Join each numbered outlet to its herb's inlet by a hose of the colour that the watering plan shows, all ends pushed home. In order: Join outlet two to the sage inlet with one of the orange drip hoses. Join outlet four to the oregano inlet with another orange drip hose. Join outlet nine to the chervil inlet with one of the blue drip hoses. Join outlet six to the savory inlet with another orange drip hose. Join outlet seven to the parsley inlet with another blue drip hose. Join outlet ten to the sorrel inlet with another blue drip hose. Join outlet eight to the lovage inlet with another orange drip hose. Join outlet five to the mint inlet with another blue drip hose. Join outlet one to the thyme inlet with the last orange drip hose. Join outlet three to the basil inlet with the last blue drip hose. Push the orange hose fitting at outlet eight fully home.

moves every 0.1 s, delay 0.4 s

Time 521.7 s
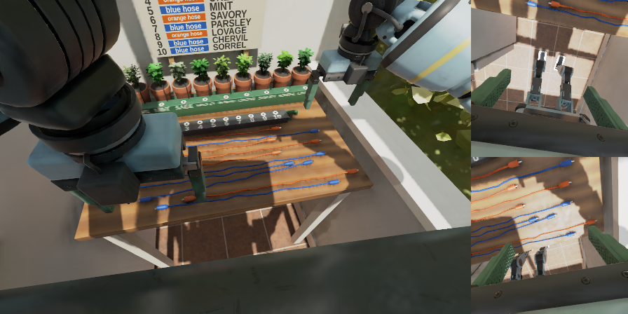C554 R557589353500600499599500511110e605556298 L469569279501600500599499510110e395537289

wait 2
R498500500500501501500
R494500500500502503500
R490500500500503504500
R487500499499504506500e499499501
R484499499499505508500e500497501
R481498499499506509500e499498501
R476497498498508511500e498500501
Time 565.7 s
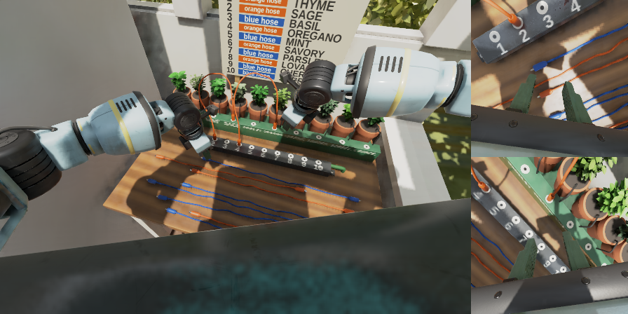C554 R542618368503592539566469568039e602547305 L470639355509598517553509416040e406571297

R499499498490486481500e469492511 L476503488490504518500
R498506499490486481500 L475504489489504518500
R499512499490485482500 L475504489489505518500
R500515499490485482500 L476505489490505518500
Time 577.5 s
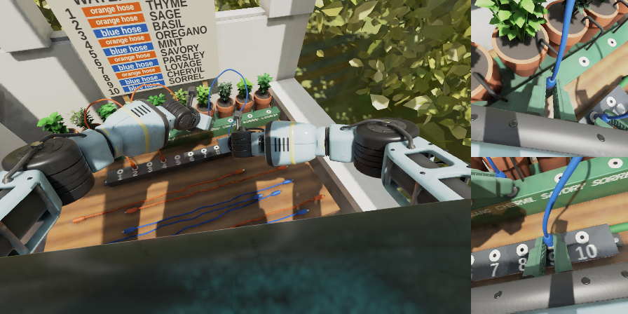C553 R491649377479571567596499530012e568580312 L473641395534571562588500452012e417578298

R500510499
L500508500
R500506500 L500506500
R500504499 L500504500
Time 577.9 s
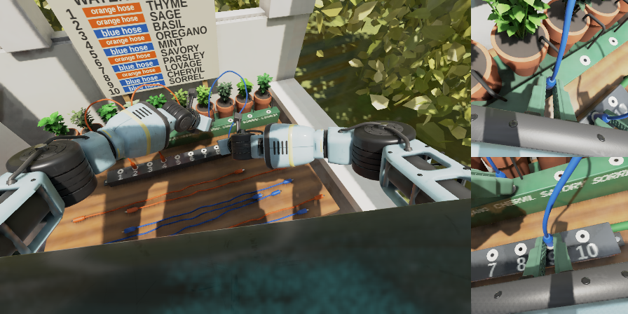C553 R491651377480570568596499529012e567582311 L473643395534570563588500452012e418579298

R500502499 L500502500
R500500499 L500500500
R500499499 L500499500
hold
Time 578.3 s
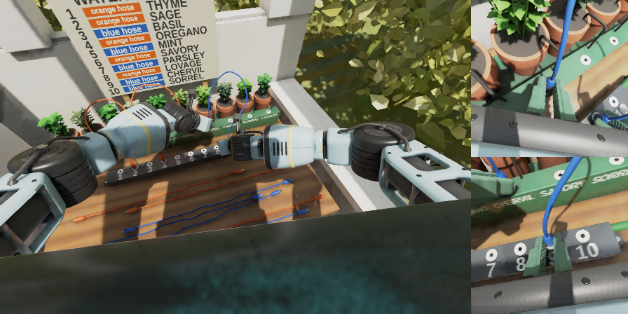C553 R491651377480570569596499529012e567582311 L473643395534570563588499452012e418579298

hold
hold
R500499499
hold
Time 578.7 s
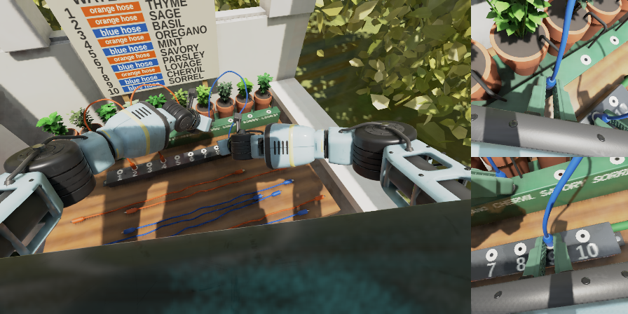C554 R491651376480571568596499530012e568582310 L473642394534571562588499452012e417579297

hold
hold
L500499499500500500500
hold
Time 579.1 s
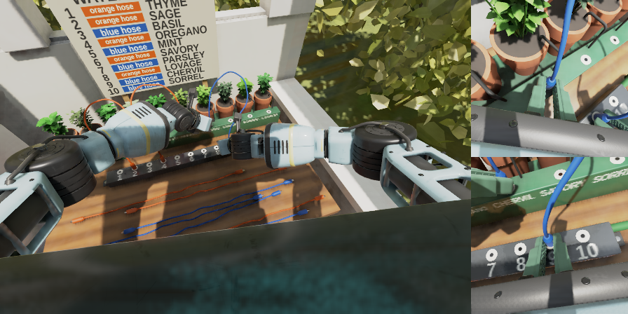C554 R491651376480571567596499530012e567582310 L473643394534571561588499452012e418579297

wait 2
R500500499500500500514 L500500499500500500514
hold
R501502499500500500500 L500501499
L499504499500500500500
L500502500
R502494494 L497495494
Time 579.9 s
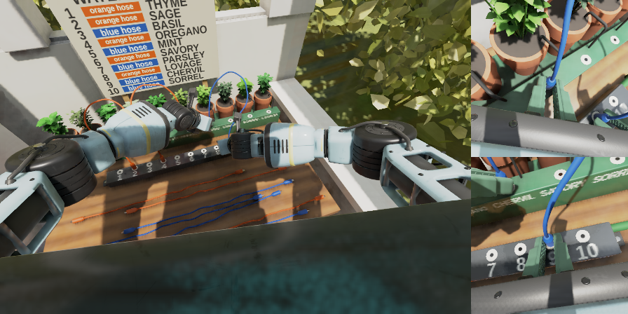C554 R491650376480571567595499530021e567581311 L473642395534572561588499452016e418579297

R506484484 L492484485
R513479479498497497500 L486472476
R519482478496493492500 L483465468
R521487480494490487500 L481462464
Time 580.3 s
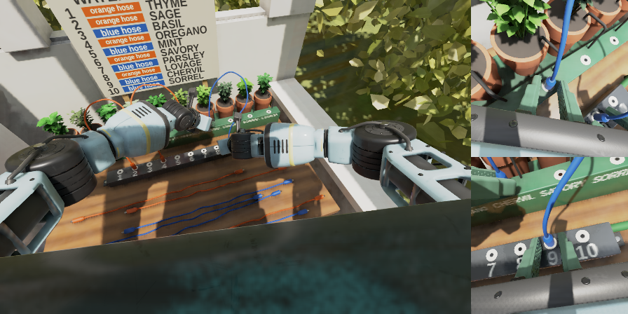C554 R491651376480571567595499530026e567582311 L473642395534571562588500452026e418579297

R519491485492487484500e509471507 L480459462499500500500
R517495489490486482500 L481460459496502504500
R516497491490486481500 L481464458491505510500e472464490
R517499491490486481514 L482471459486508515514
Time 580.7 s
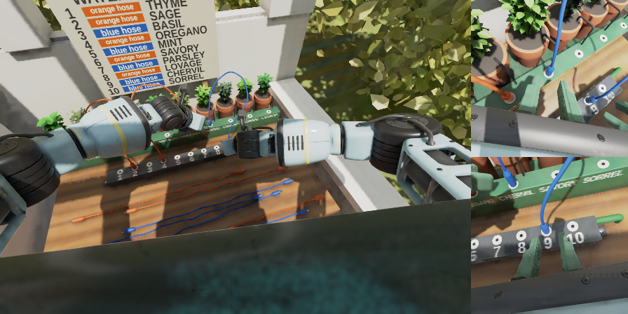C554 R496643368480574564594495534026e576576311 L468632385534571562588500452026e401574294

R518499492491486482500 L482480461484509517500
R518500493491486482500 L481491463483509518500
R517501493490486482500 L479502464483509519500
R517501494490486482500 L477510466483510519500
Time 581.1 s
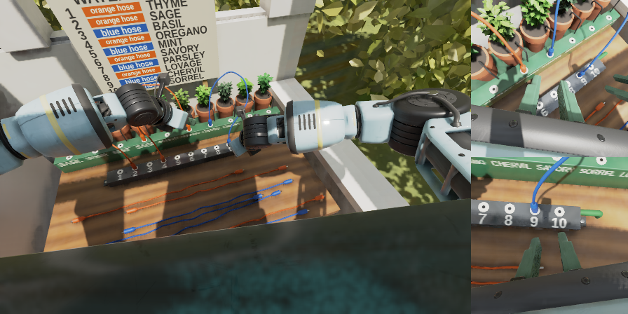C554 R504640363489586551582479553026e579565314 L459615369530576557586503450026e384563287

R518502494491486482500 L476518468482510518500
R518503494491486482500 L477522470483509518500
R518503495491486481500 L477525472483509519500e511498508
R518504495491486481500 L477525473483509519500e513499509
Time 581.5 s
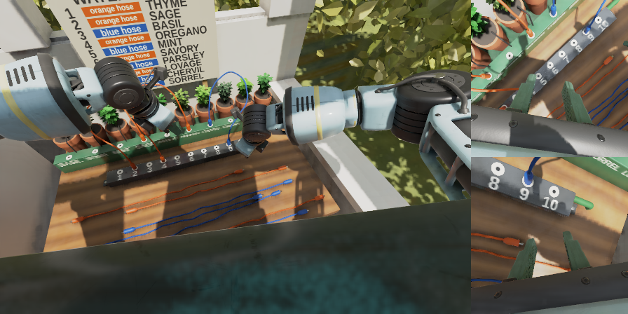C554 R511640359504593537561469573040e576559315 L450610353513593535577513438040e381552287

R518505495491486482500 L477525474484509519500e513503509
R518505496491486482500 L477526474484509518500e513507509
R518505496491486482500 L477526474484509518500
R517504496491486482500 L476525474484508519500
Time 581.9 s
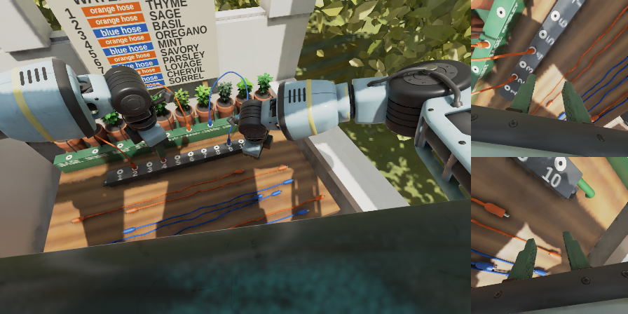C554 R519641357522594526535467588040e571556317 L440619340490599512563516424040e384551289

R517505496491486482500 L477525474484508519500
R518506496491486482500 L477526474485509518500
R519506495491486482500e485502500 L476527472486508516500
R520506495492487484500e492504500 L477525474489506512500
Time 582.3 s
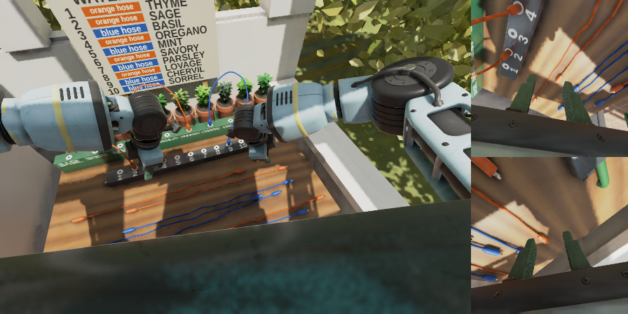C554 R527643354542588520507475597040e565556317 L430630329463593493548512413040e389553292

R522505495494490488500e504509499 L480521479494503507500
R519505495496494492500e509510498 L487514485497501503500
Re505505499
hold
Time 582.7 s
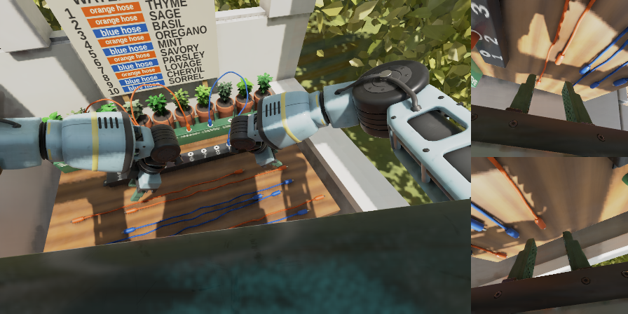C554 R535645352560577519481491598040e559558318 L419641317438576480535503406040e395560294

L500501500
R500500500
R500505501500500500483 L500504501500501500484
R499514503 L500512503500502500500
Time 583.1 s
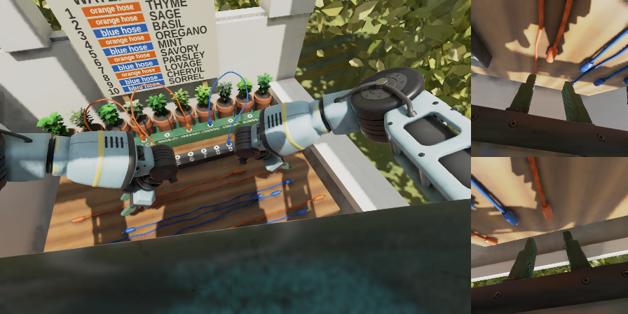C554 R542647351568571520471500596040e561560317 L413648311433571477532500405040e394564293

R498519503 L500518504500502500500
R498519502 L499518503
R499517501 L499516501
R499514500 L500514500
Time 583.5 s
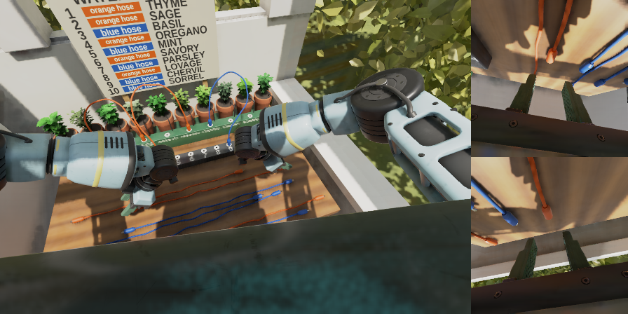C554 R542648351568571520471500596034e561561317 L413648311433571478531500405038e394565293

R500510500e501511497 L500511500
R500507500e503511497 L500507500
R501504500e503507498 L500503500
R500502500
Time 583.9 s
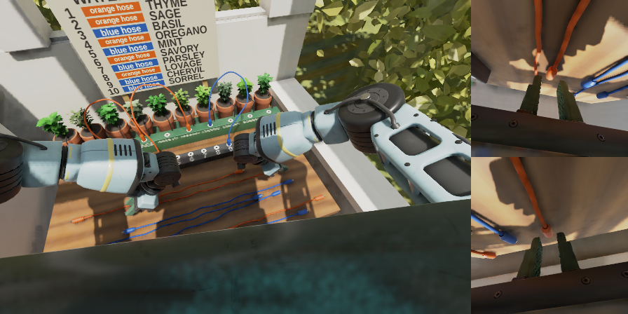C554 R541656352568571520471500596023e557567316 L413656312432571479530500405024e397569293

hold
hold
R500502500500500501476 L500501500500501500476
hold
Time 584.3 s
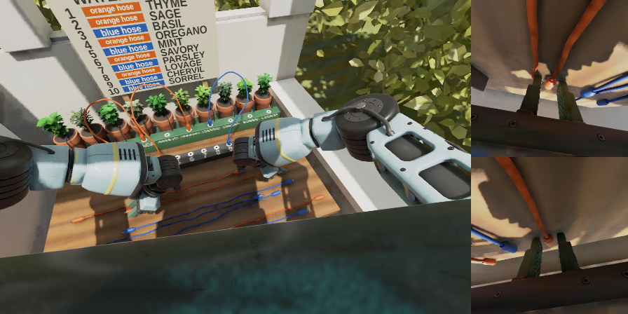C553 R541658352568570520471500596024e558571315 L413659312432571479530500404024e398571294

hold
hold
hold
hold
R496488506 L500488507e499489503
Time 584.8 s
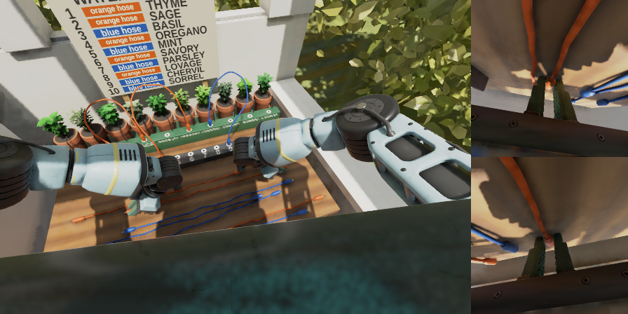C553 R541659352568571520471501596013e558571315 L413659312432570480529500404013e398571294

R492473511 L500473513e497480504
R489456515 L501457519e496472504
R486450515 L503450520501499499500e495469503
R484447514501503506500 L507447522505496495500
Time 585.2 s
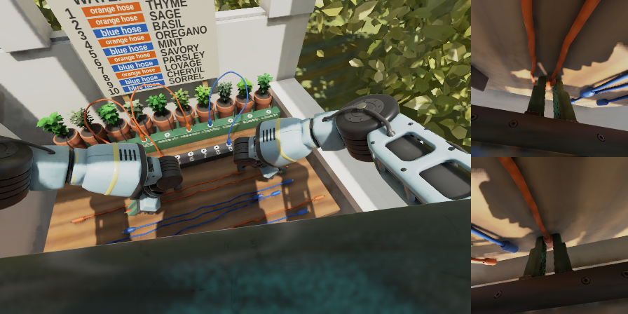C553 R541658352568571520471500596012e558571315 L413659312432570480529500404012e398571294

R482450512502507514500 L511450522509493491500
R484457510501511519500 L514459519511490487500
R485465506500512521500 L516468516512488484500
R484468505499513521500 L518473515512487482500
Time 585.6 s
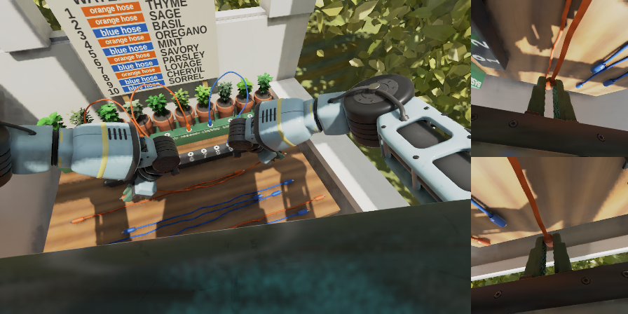C554 R537642357567571520471500596012e558561317 L414643319433571480529501404012e396560295

R483469504498514521500e516486498 L522474515511486481500
R481470503497515521500e513488498 L524476514510485481500
R480471503497515521500e511492498 L525477514510485482500
R479474506497516520500e507496499 L526479514510484483500
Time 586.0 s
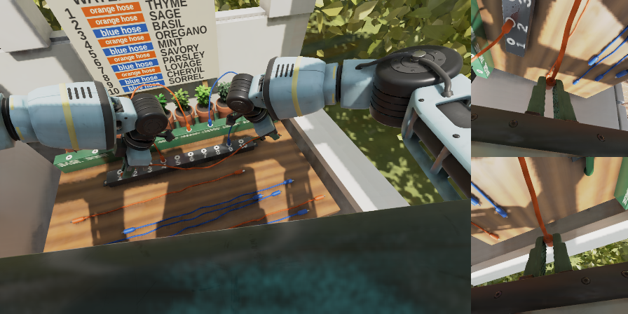C554 R529623361549586514486492599012e565551318 L420624327450585484543508410012e389550292

R477477510498516520500e503498500 L527478515510484483500
R476484515499517519500 L527481516510484483500
R477489521500517519500 L526484518511483484500e495497496
R478497525502517519500 L526491520512483486500
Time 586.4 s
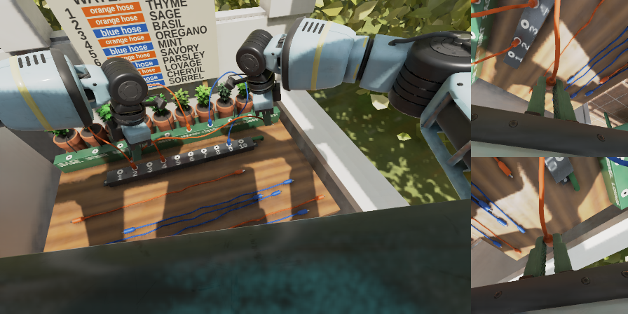C554 R521610363522597503510494599012e571546317 L430613334478597490563506423012e384547289

R481503526504517519500 L524497523514483487500
R483507527505517519500 L520507525515483488500
R485509528506517520500 L515515526516483488500
R483514532507516519500 L512525526516484489500
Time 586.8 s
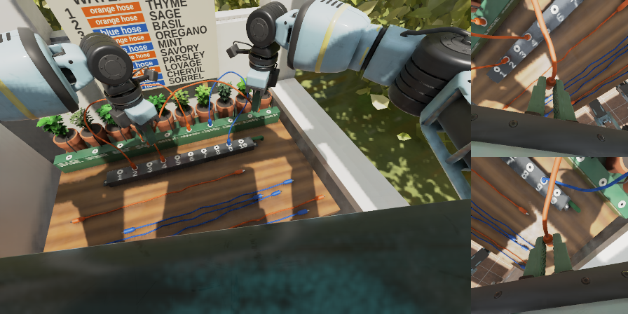C554 R511602370494600500535502594012e571547317 L441605340504600503581498442012e382545287

R481520536507515518500e492521499 L509533526517485490500
R479533536511510514500 L507544525519489494500
R481543535516505510500 L506552523520494500500
R485550526518501508500 L505555516520498504500
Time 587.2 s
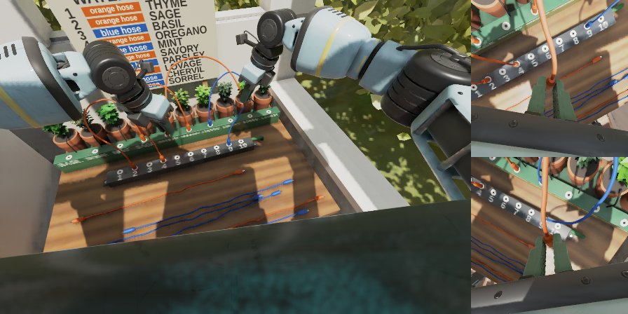C554 R504605381467594511556510582012e572553317 L451607351519595527593492463012e381550286

R491549516518500506500 L504551510518500505500e511540496
R495542508513500504500 L502542504513500504500e509532496
R496531504507500502500 L501532502507500503500
R498518502503500500500 L499519500
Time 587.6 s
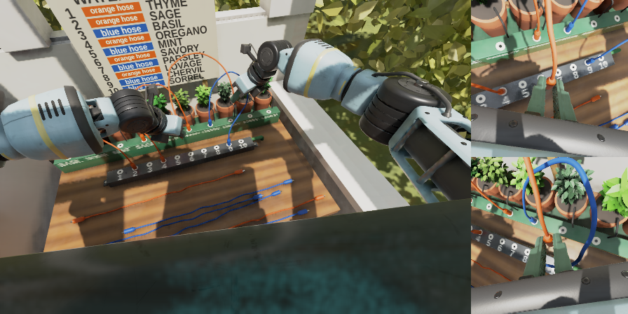C554 R496618397452582531566511574012e566565316 L454624361521582553597490476012e382563286

hold
L500501500
R501502499
hold
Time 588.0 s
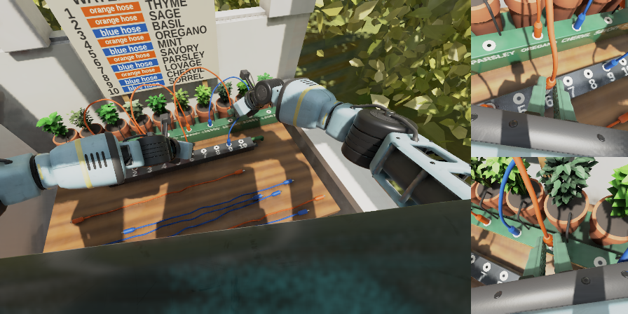C554 R493635401447571546566501575012e562577313 L456642364517571568597499476012e386577285

hold
hold
hold
hold
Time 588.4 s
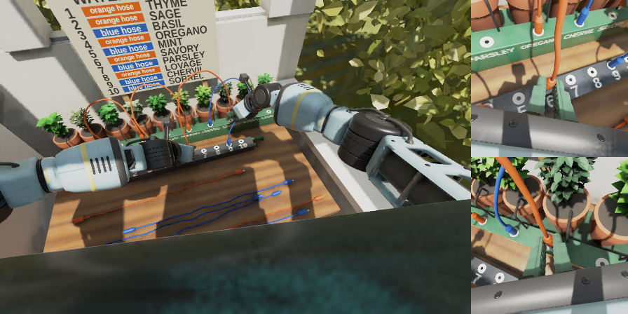C554 R493636402447571546566500575012e561578313 L456644364517571568597500476012e387578285

hold
hold
hold
hold
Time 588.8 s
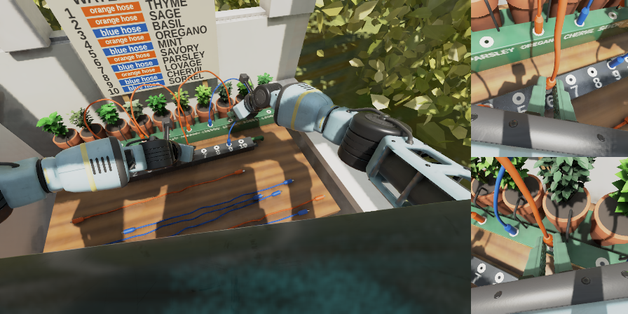C554 R493637402447571546566500575012e561578313 L456644364517571568597500476012e387578284

hold
hold
R500502500 L500501500501500500500
R499503500 L500503500
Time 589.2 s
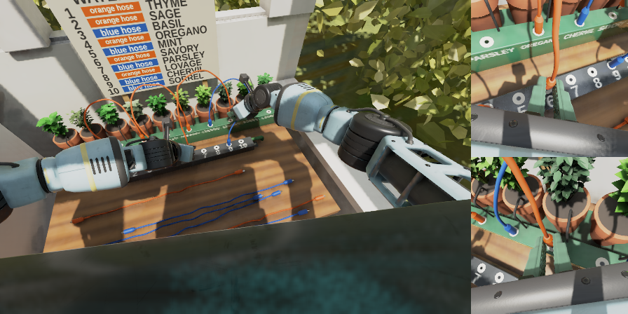C554 R493637402447571546566500575012e561578313 L456644364517571568597500476012e387578284

R499504500501500500500 L500505500501500499500
R499504500 L500505500
R500506500 L499505500
R499505500 L500505500
R499505500 L500506500
R500505500 L500506500
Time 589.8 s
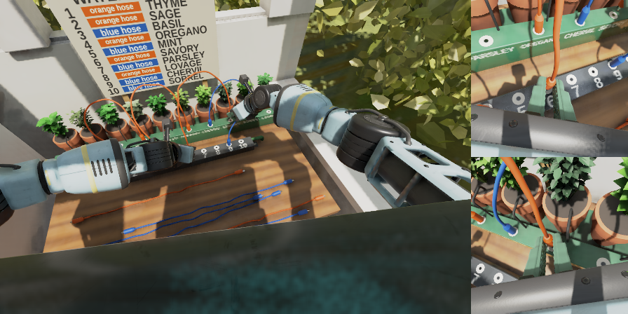C554 R493638402447571547566499575012e561579312 L456645364517570569597500476012e387579284

R500506500 L500506500
R499506500 L500506500
R499507500 L500508500
R500509500 L500509500
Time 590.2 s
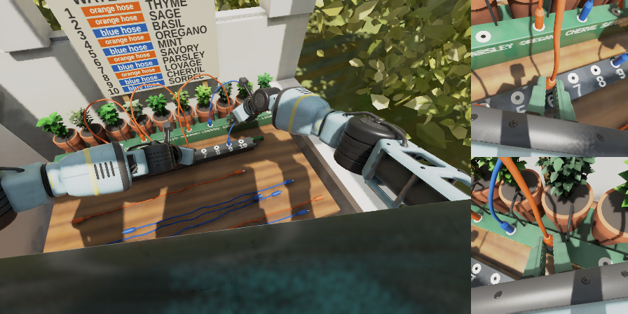C554 R493640402447571547566499575012e560580312 L456647364518570569597499476012e387581284

R500510500 L500510500
R499511500 L500511500
L500510500
hold
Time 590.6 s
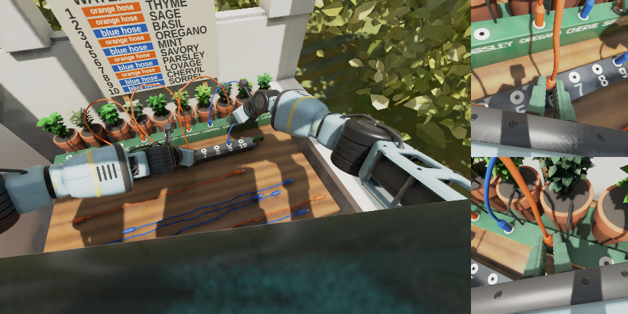C553 R493641402447570547566499575012e558581312 L456649365518570570597500476012e388582284

R499504500 L500506500
R499502500 L500503500
R499500500 L500501500
R499498500 L500499500
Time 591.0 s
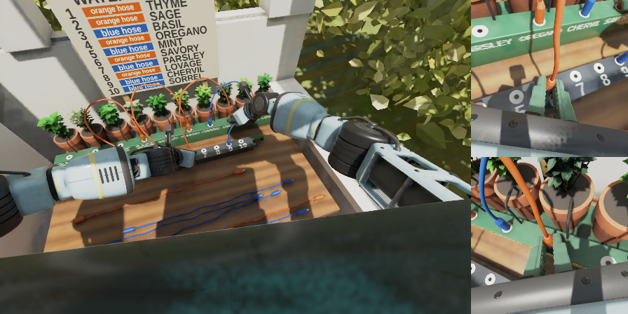C553 R493643402447570548566499575012e557582312 L456650365518569570597500476012e388583284

hold
hold
hold
hold
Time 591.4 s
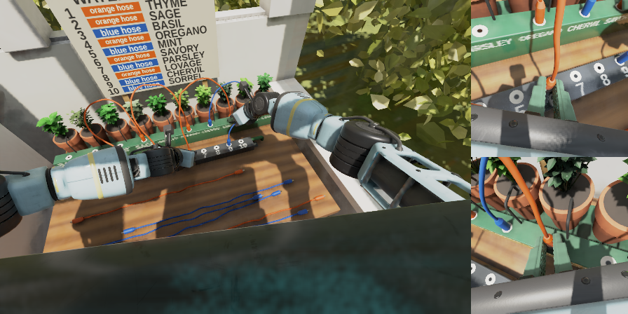C553 R493643402447570547566499575012e558582311 L456650364518570569597500476012e388583283

hold
hold
hold
hold
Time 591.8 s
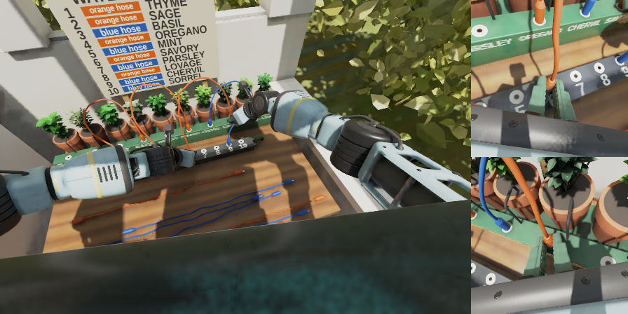C554 R493643401447571547566499575012e558581311 L456649364518570569597499476012e388582283

R500499499500500500500 L500500499500500500500
hold
hold
hold
R500500499500500501514 L500500499500500500514
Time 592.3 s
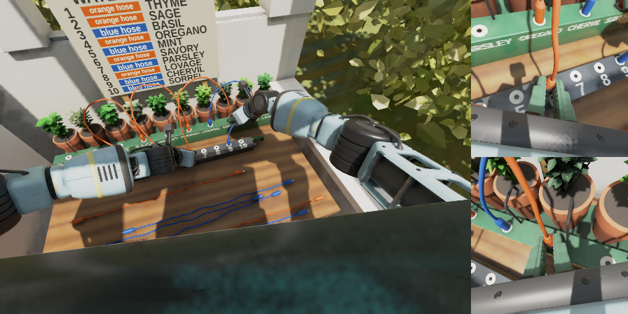C554 R493643401448571546566499575012e558581311 L456650364518571569597499476012e388582283

hold
hold
L500503499500500500500
R501501501 L500501500
R505491497501500500500 L498494493
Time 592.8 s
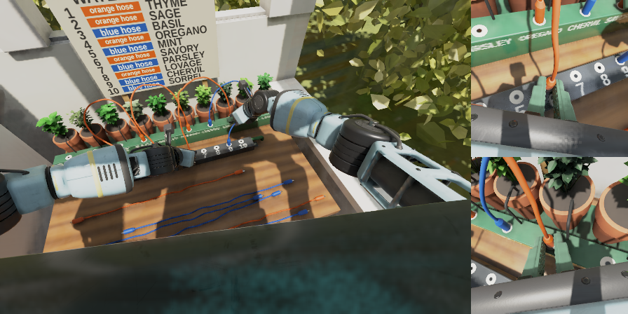C554 R493642402447571547566499575022e558581311 L456649364518571568597499476016e388582283

R511478491 L495485483
R515463488 L491480474497502503500
R513451487499499499500 L489482466493505507500
R509445490498496493500e523465507 L489487468489507510500
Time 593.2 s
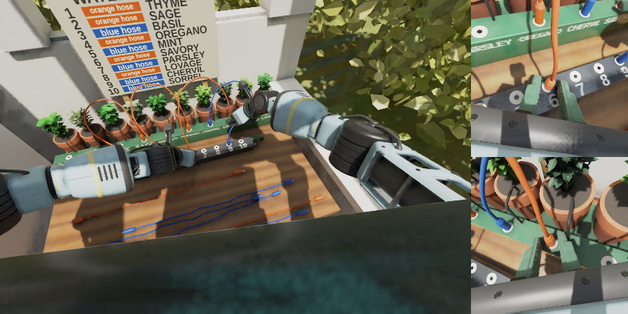C554 R493643402447571546566500575026e558581311 L456649364518570569597499476026e388582283

R506445493497493485500e504458510 L490493475485509513500
R504450495496490480500e488457511 L492496481483510514500
R503454496495489478514e477458510 L493496482483511514514
R506459491494489477500 L492497481483511515500e509477514
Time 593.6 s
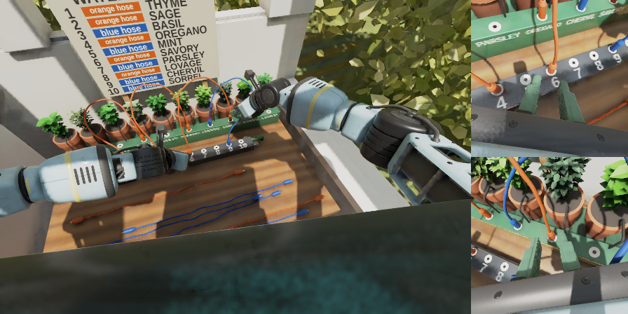C554 R498628397448571547566499576026e574574312 L452642354516574565596503472026e380577280

R510461485495489476500 L492498481483510515500e511479514
R517473478495489476500 L492498482484510515500
R523488471495489477500 L492499482483511515500
R525502468495489477500 L491499483483511515500
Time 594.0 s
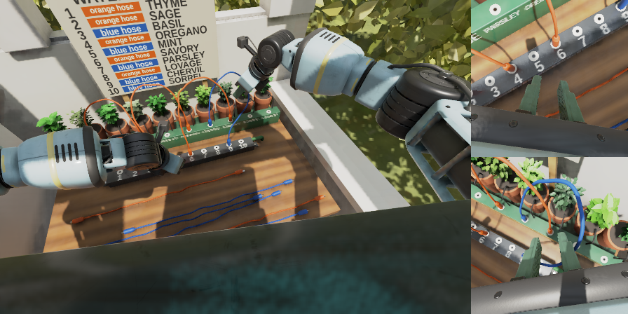C554 R500606395463585537554488583032e571557316 L448640344508589545589514457032e380566283

R526511468495489477500 L490500483484510514500
R524519469494489476500 L490501483484510514500
R523522471494489476500 L490501483484510515500
R521525472495488477500e495500501 L490502484484510515500
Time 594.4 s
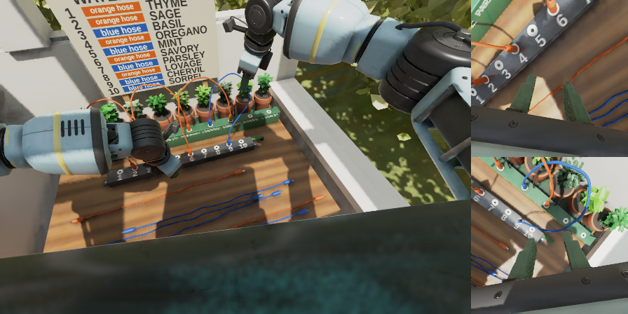C554 R507595386489596526534479592040e568544317 L445639336492597523577521439040e385559289

R521528473495489477500 L489502484484510515500
R520530474495489477500 L489502484484510514500
R518532475495489477500 L489503484484510514500e521501510
R518533475495489477500 L489504483484510515500
